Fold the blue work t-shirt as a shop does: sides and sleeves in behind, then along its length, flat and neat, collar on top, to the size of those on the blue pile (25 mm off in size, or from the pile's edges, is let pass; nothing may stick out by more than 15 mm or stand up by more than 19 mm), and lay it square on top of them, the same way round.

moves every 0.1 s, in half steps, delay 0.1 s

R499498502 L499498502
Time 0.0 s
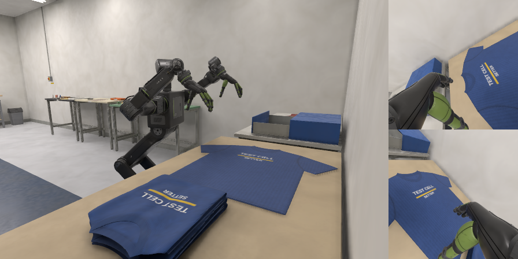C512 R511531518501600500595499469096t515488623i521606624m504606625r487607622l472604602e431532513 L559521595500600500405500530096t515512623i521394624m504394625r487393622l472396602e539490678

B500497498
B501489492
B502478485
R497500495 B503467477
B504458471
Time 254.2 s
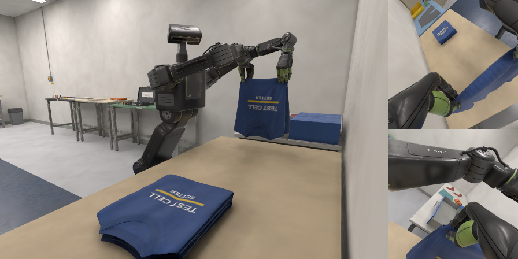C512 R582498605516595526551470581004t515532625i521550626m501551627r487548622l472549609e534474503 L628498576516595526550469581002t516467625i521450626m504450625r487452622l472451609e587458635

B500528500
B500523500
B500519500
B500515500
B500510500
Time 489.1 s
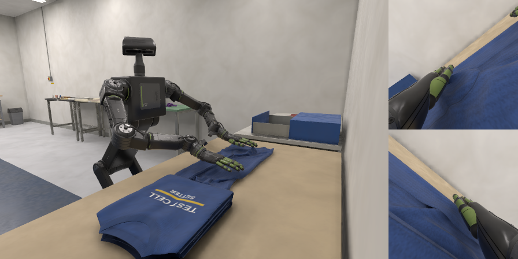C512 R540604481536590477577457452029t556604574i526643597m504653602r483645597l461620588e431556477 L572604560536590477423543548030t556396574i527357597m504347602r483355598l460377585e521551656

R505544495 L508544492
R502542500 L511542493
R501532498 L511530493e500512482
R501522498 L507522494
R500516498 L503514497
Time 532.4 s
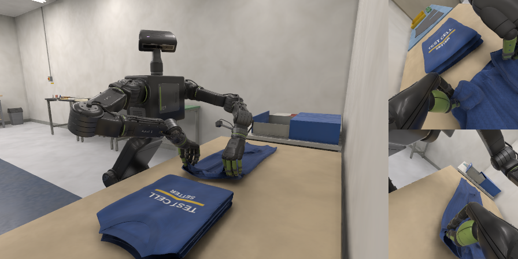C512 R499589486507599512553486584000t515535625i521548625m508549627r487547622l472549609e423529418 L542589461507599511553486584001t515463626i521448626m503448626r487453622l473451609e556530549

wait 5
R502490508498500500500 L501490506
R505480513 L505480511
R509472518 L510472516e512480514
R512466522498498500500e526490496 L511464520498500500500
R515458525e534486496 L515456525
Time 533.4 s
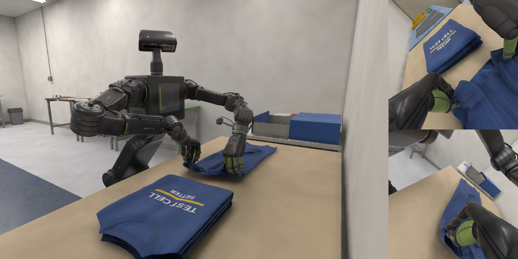C512 R500585488507599511553487584000t515535625i521548625m508549627r487547622l472549609e427527417 L544585463507599511553487584001t515463626i521448626m503448626r487453622l473451609e559527553

R516452531499500502500 L518450531499500502500
R516450533497500503500 L518450533499500502500
R519450534 L520450532497500503500
R519452534496500501500 L520450532497500503500
R519452534495500503500 L521452534497500503500
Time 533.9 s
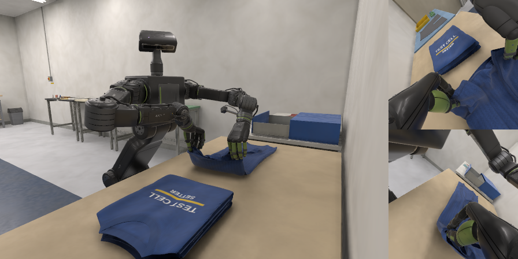C512 R505572496506599509552490585000t515535625i521548625m508549627r487547622l472549609e440524417 L549572471505599508553490584001t515463626i521448626m503448626r487453622l473451609e564522562

R521452536495500503500 L521454534495500503500
R523456535495500503500 L521454536495500503500
R524456537495500503500 L524454537495500503500e512480538
R522456538493500504500 L523456535495500503500
R521462534495500503500 L520462532495500503500
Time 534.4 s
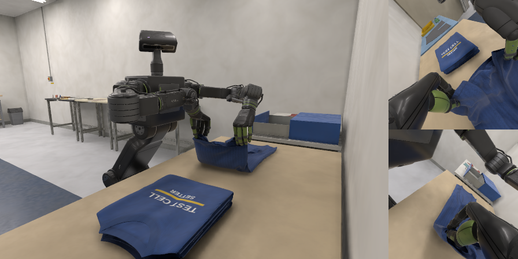C512 R511560505502600504553496585000t515535625i521548625m508549627r487547622l472549609e459517421 L555560480502600503553496585000t515463626i521448626m503448626r487453622l473451609e567517573

R517468529497500503500 L517468529495500503500
R512476522496500501500e534472514 L512476522497500503500
R508482516496500501500e528480512 L508482515
R504490507e512492505 L502490508
hold
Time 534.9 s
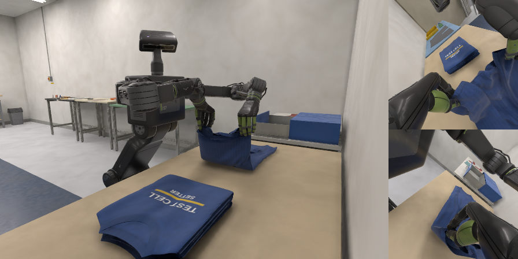C512 R515553512500600500553500585000t515535625i521548625m508549627r487547622l472549609e468512424 L559553486500600500553500585000t515463626i521447626m503448626r487453622l473451609e568516578

L498498500
hold
hold
R499498502
hold
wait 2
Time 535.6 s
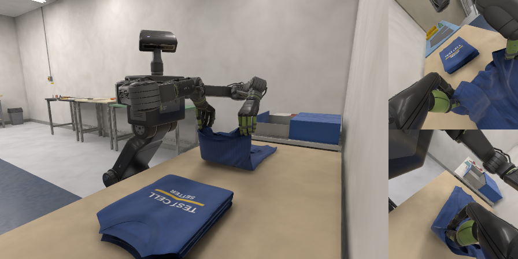C512 R516553511500600500553500585000t515535625i521548625m508549627r487547622l472549609e467512424 L559553486500600500553500585000t515463626i521447626m503448626r487453622l473451609e568516578

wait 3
B500501500
L498498500 B500506500
L498498500498500500500 B500517500
B500530500
B501541500
L505498513 B501549500
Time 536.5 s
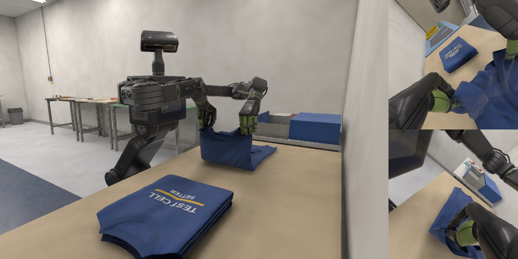C512 R520553518500600500553500585000t515535625i521548625m508549627r487547622l472549609e475512435 L563553492500600500553500585000t515463626i521447626m503448626r487453622l473451609e575516589

B501555500
B501558499
B501558499
B500555500
B500550500
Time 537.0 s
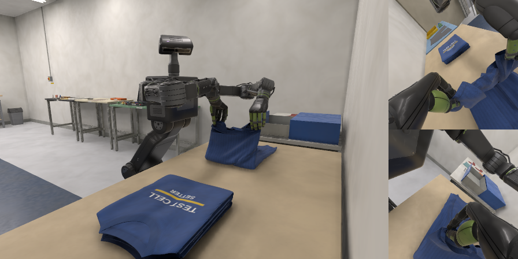C512 R536553542500600500553500585000t515535625i521548625m508549627r487547622l472549609e487512455 L579553517500600499553501585000t515463626i521447626m503448626r487453622l473451609e588516609

B501544500
B501534500
B500523500
B500511500
hold
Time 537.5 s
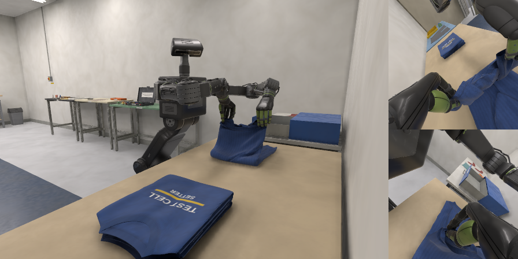C512 R548553561500600499553501585000t515535625i521548625m508549627r487547622l472549609e499512474 L591553536500600499553501585000t515463626i521447626m503448626r487453622l473451609e600516628

hold
hold
hold
hold
hold
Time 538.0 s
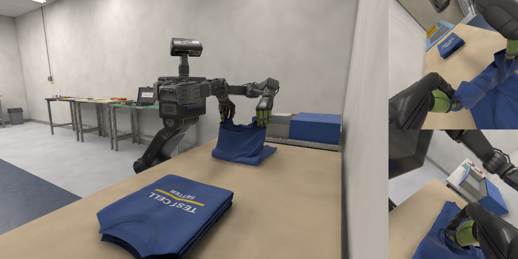C512 R547553561500600500553500585000t515535625i521548625m508549627r487547622l472549609e499512474 L591553535500600500553500585000t515463626i521447626m503448626r487453622l473451609e600516628

hold
hold
hold
hold
hold
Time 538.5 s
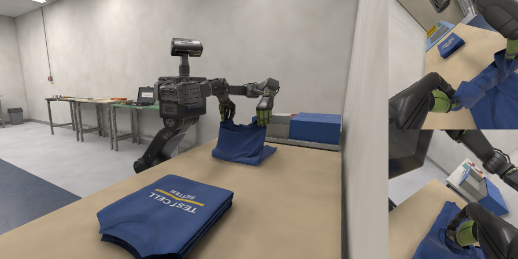C512 R547553561500600500553500585000t515535625i521548625m508549627r487547622l472549609e499512474 L591553535500600500553500585000t515463626i521447626m503448626r487453622l473451609e600516628

hold
R502504508 L502504508
R505512513498500500500 L505510513498500500500
R509520518497500503500 L509518520497500503500
R513524526495500503500 L513524526495500503500
R518530531494500501500 L518532531495500503500
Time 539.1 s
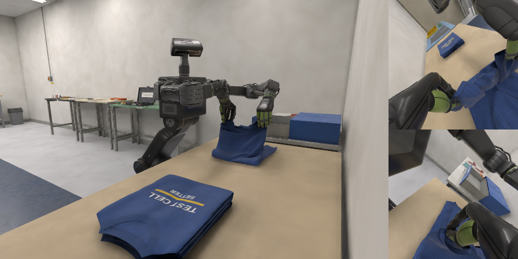C512 R549556564498600498553502585000t515535625i521548625m508549627r487547622l472549609e505513477 L593557538499600498553503585000t515463626i521447626m503448626r487453622l473451609e601520633

R521536534495500503500 L521534534495500503500
R521538536493500504500 L521536536495500503500
R519538536493500504500 L521538536493500504500
R519538536495500503500 L519538536493500504500
R519536536494500501500 L519536534495500503500
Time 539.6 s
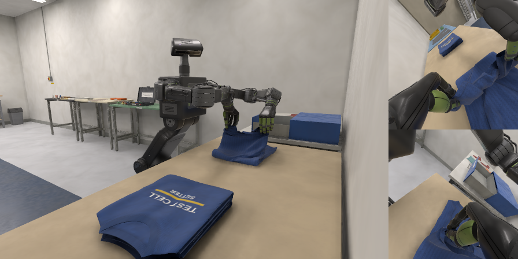C512 R555567573494600492553510584000t515535625i521548625m508549627r487547622l472549609e518517487 L599567547495600492553510584000t515463626i521447626m503448626r487453622l473451609e599528644

R521536534492500502500 L521536534495500503500
R521536534493500504500 L521536534493500504500e493518529
R519538534493500504500 L521538534493500504500
R519538534493500504500 L521538534493500506500
R521538534493500504500e533508550 L521538534493500506500
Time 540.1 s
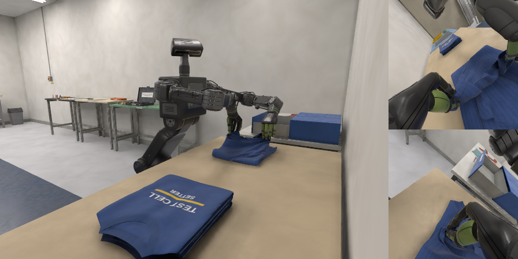C512 R561577582491599486552517583000t515535625i521548625m508549627r487547622l472549609e526521497 L605577556492599486552516584000t515463626i521447626m503448626r487453622l473451609e598532651

R521536534493500504500e531506552 L521538534493500504500
R521534536493500504500e528516553 L523534535491500504500
R522532538493500504500e525530558 L524532537491500504500
R521526534493498504500e517540553 L521526534493500504500
R518520531492498502500e512542549 L519520528493500504500
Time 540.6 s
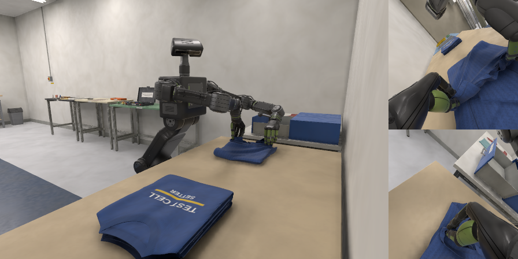C512 R568588592485596478551527582000t515535625i521548625m508549627r487547622l472549609e535528514 L612588566486596477551526582000t515462626i521447626m503448627r487453622l473451609e594539658

R514514521494500501500e508532539 L514514521495500503500
R508508515496500501500e505520528 L508508516497500503500
R502502508e502512516 L504502507
R499500502
hold
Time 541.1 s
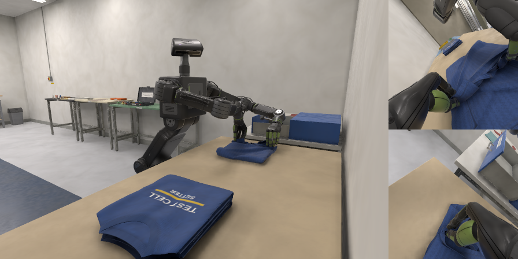C512 R571591597484595474550531581000t515535625i521548625m508549627r487547622l472549609e536533520 L616592571484595473550531581000t515462626i521447626m503448627r487453622l473451609e593541659

hold
hold
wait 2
R497496497 L495496497
hold
R498498499 L498498499
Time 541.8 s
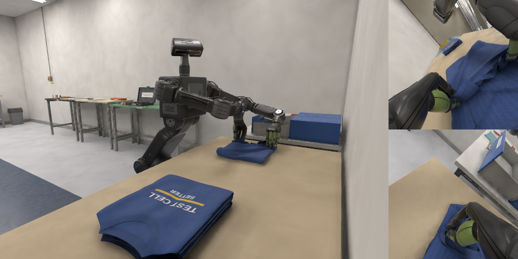C512 R571591597484595474550531581000t515535625i521548625m508549627r487547622l472549609e536533520 L615591571484595474550531581000t515462626i521447626m503448627r487453622l473451609e593541658

hold
hold
hold
R501500504495500503500 L499498504495500503500
R504502509489500507500e511502536 L502500510489500507500
R505502513485500508500e509512545 L505502513487500507500
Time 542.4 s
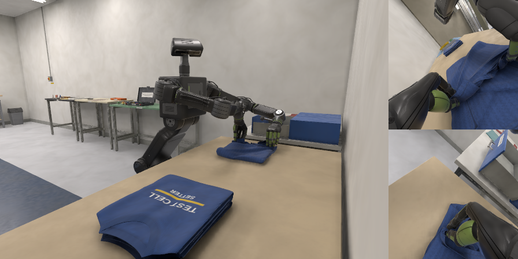C512 R572591597481594470549535580000t515535625i521548625m508549627r487547622l472549609e537533523 L616592571481594470550535579000t515462626i521447626m503448627r487453622l473451609e592542659

R505500513485500508500e509508545 L505502511485500508500
R505502511487500507500 L504502509485500508500
R504502509489500507500 L504502507489500507500
R501500506493500504500 L501498506495500503500
L499498502
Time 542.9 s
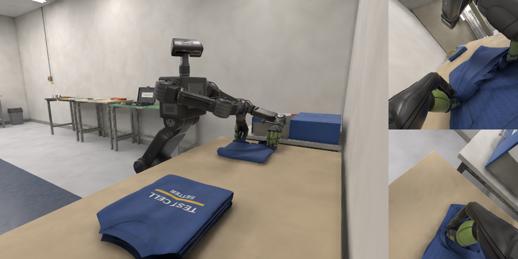C512 R573592600475588460547547575000t515535625i521548625m508549627r487547622l472549609e540533533 L617592574476588460547547575000t515462626i521447626m503448627r487453622l473451609e591545659

L498498500500500500500
hold
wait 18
Rt504532485i498482491l500501500 Lt504462482r500500499
Rt502522491i499492496m497495496r500506501l499506501 Lt502475489i499511496m501504496r500494500l498494501
Rt500504497i500508500m496509498r499514501l499514501 Lt500497496i500496498m501492499r499486500l498488501
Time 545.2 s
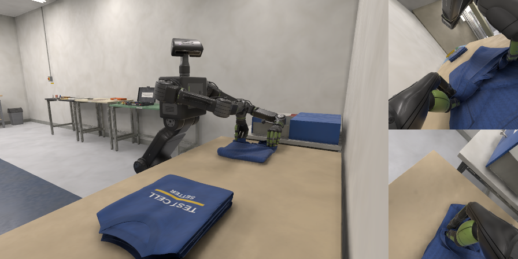C512 R573592600475588460547547575000t515535624i521549625m508549626r487548622l472550609e540533534 L618593574476588460547547575000t515462626i521447626m503447627r487451622l472450609e591545659

Rt500492500i500516501m498515500r500515500l500516500 Lt499511499i500487500m501489500r500483501l499482501
Rt500489501i500518500m498512500r501514499l501516500 Lt500514499i500486499m501488499r501490499l501486500
Rt500488502m499512500l502507499 Lt500514500i500488499m500491499r501492499l501492499
Rt500495500i500505499m499506499r500505500l501504499 Lt500505500i500496499m500496499l501496499
Rt500499500i500501500r500502500
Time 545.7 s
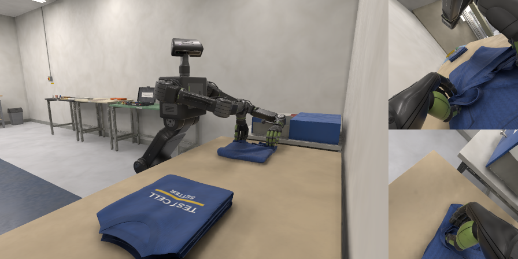C512 R573592600475588460547547575027t515526625i521568625m504567625r488567621l473569609e540533534 L618593574476588460547547575028t515475624i521431625m504432625r487434621l472431609e591545659

Ri500499500 Li500501500
Lt500499500
R498498500
R502498508503500497500 L501496506503500497500
R505496513507500496500 L505496513507500496500
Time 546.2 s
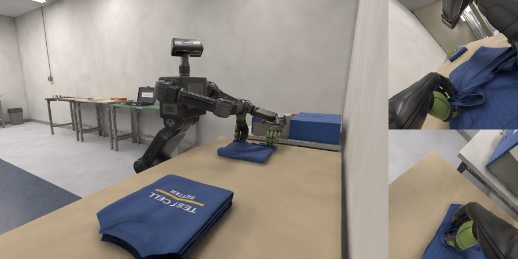C512 R574592601476589461547546575026t515526625i521567625m504568625r488568621l473570609e540533534 L618593574476589461547546575027t515474624i521432625m504433625r487433621l472430609e591545659

R505496513507500496500 L506496515507500496500
R505498511507500494500 L503498512507500496500
R505498511509500494500 L505498511507500496500
R504496509509500494500 L505496511507500496500
R504496509509500496500 L504496509507500494500
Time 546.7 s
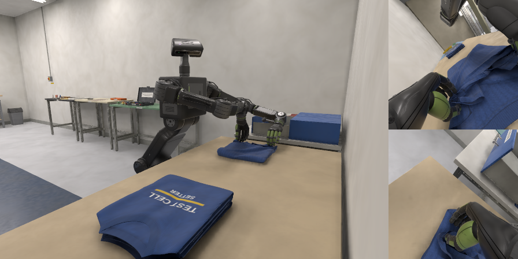C512 R576592605480593468549538579026t515526625i521567625m504568625r488568621l473570609e539535533 L620593578479592467549539578027t515474624i521432625m504433625r487433621l472430609e592543660

R502498510509500496500 L502496510507500494500
R502498510507500494500 L502498510507500496500
R502498510507500494500 L502498508505500497500
R502498508507500496500 L502498508505500497500
R501498504507500496500 L502496508507500496500
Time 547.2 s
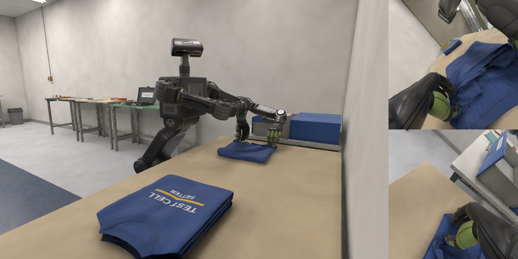C512 R578592607484595474550531581026t515526625i521567625m504568625r488568621l473570609e539536533 L622593581483594472550533580027t515474624i521432625m504433625r487433621l472430609e592541661

R501498504509500494500 L501496506507500494500
R501500504509500494500 L501496504507500494500
R499500504509500496500 L500498502507500496500
R499498502507500496500 L500498502505500497500
L498498500503500497500
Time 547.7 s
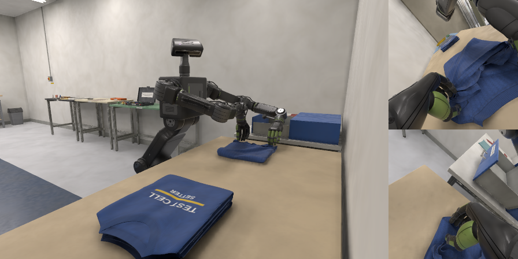C512 R579592609488598482551522583026t515526625i521567625m504568625r488568621l473570609e537539530 L623593582487597478551525582027t515474624i521432625m504433625r487433621l472430609e593539662

hold
hold
hold
R495484497505500497500 L496486499507500496500e506484499
R494472493513500493500 L495476497513500493500e508474500
R496466491514502490500 L497472495514500490500
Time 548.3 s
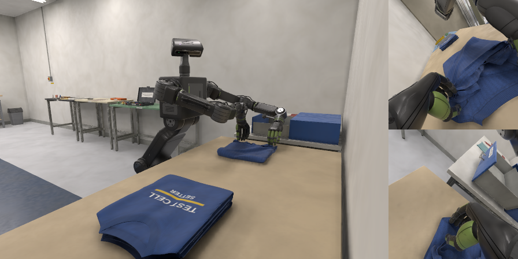C512 R579590609491598485552518584026t515526625i521567625m504568625r488568621l473570609e536539526 L623591583489598483552520583027t515474624i521432625m504433625r487433621l472430609e593536662

R494470493513502493500 L495476495514500490500
R497480497507500496500 L496482499509500494500
R498492500
R498498500
hold
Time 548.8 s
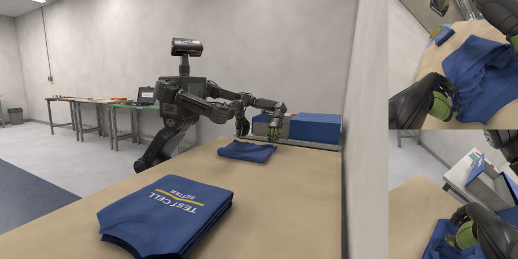C512 R579585608495600492553509584026t515526625i521567625m504568625r488568621l473570609e535539523 L623587582495599491553511584027t515474624i521432625m504433625r487433621l472430609e594533663

hold
hold
hold
hold
hold
R495498497501500498500t500488500i500512500m500512500r500511500l500510500 L498498499502500500500t500513500i500488500m500487500r500488500l500487500
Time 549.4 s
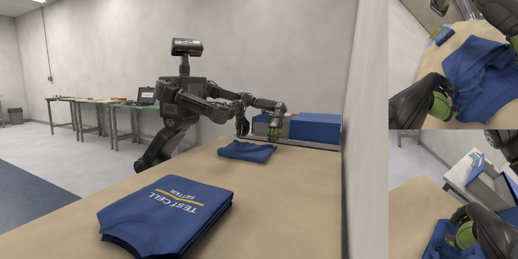C512 R579585608495600492553509584026t515526625i521567625m504568625r488568621l473570609e535539523 L623587582495599491553511584027t515474624i521432625m504433625r487433621l472430609e594533663

R494498493t500476500i500524500m500519501r500522500l499522499 L495498497504500499500t500524500i500476500m500477500r500479501l500476498
R494498491502500500500t501470500i500533500m500527501r500527502l498529495 L493498498503500497500t500528500i500471500m500471500r500471500l499474496
R494498493504500499500t501476499i500525499m500527500r500524500l500523493 L493498498t500520500m500480500r500479500l500484495
R494498493t500483498i500512499m500520499r500515499 L496498499501500498500
R494498493501500498500i500505499m500510499r500510498 L495498497
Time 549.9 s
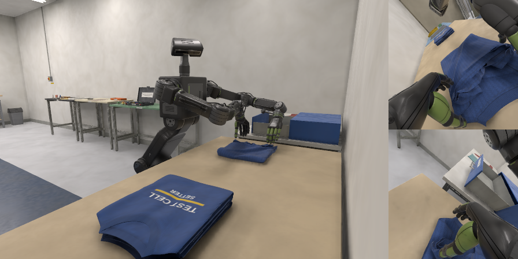C512 R578586606496600494553507585096t515492624i521603625m504603626r487601622l472602603e534540520 L622588582496600493553508585088t515505625i521401625m504401625r487401622l472402605e594533662

R495498495i500503499r500506499l500502499 L495498497504500499500l501501501
R493500496502500500500 L493498498
R492498494502500500500 L493496498501500498500l501500500
R494498493501500498500 L495498497501500498500l500499499
R494498493501500498500l500499501 L495498497503500497500
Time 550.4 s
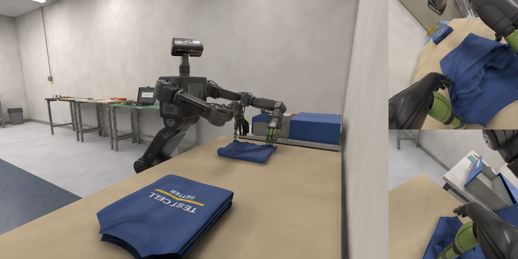C512 R577586605498600496553505585096t515488623i521604625m504606625r487607621l472604602e532541517 L621588582497600495553506585090t515505625i521401625m504401625r487401622l473403606e595533662

R494498493502500500500
R494498493504500499500l501500500 L495496497502500500500
R494498493l500501500 L495496497502500500500
R494498493 L493498498501500498500
R495498495501500498500 L493498498503500497500
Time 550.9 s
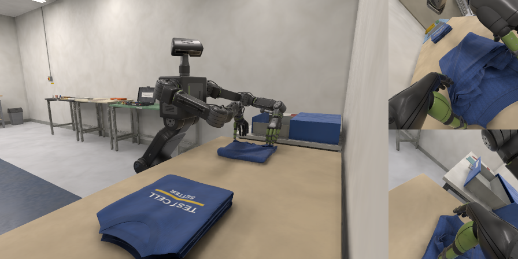C512 R576586603498600498553503585096t515488623i521604625m504606625r487607621l472604602e531542515 L621588581498600497553503585090t515505625i521401625m504401625r487401622l473404606e595532662

R494498493
R494498493502500500500 L495498497502500500500
R496498493504500499500 L495498497502500500500
R494500493 L495498497501500498500
R495506495 L495504497
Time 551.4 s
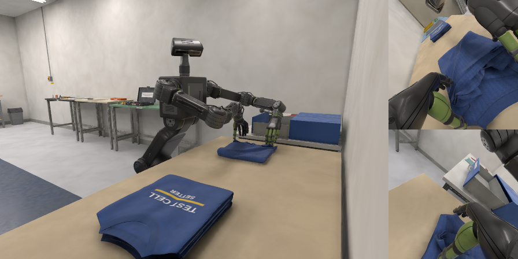C512 R576586602500600500553500585096t515488623i521604625m504606625r487607621l472605602e530542513 L620588581499600499553501585090t515505625i521401625m504401625r487401622l473404606e595532661

R496512499 L496508499
R496516499 L496510499
R496516499 L496510499498500500500
R497514497 L498510499
R497514497 L498510499
